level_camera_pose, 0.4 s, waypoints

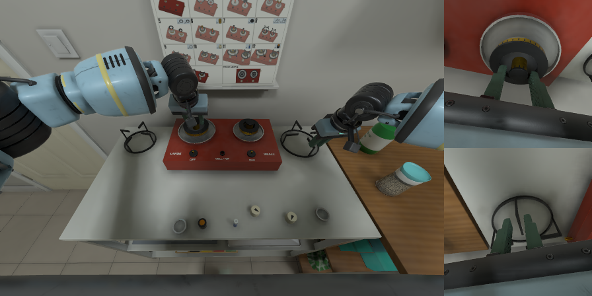R 341 407 365, -3 97 24, -99 0 -13, 21. L -99 357 431, 1 94 35, -100 0 1, 38. Base. Head 0 50. Camera 484, 0 76 64, 100 0 0
R585602341497597524401500487021 L475589358501594535400500501038 B500500500 E500500

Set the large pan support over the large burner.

R585607341497597524401500487021 L475585358 E500499
